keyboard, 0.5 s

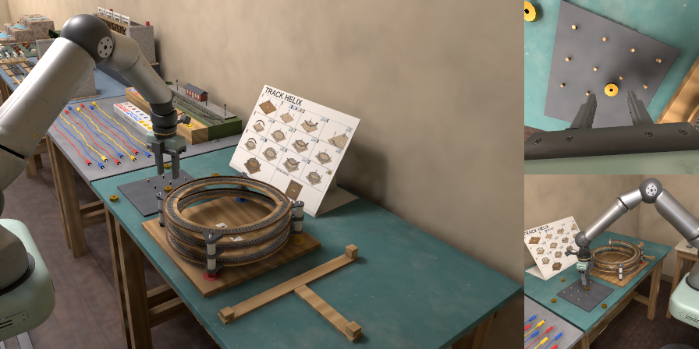R -265 620 1240, 0 100 0, 87 0 -48, 46. Base. Camera 691, 1 45 89, 100 -3 0

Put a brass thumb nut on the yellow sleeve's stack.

> a1 s2
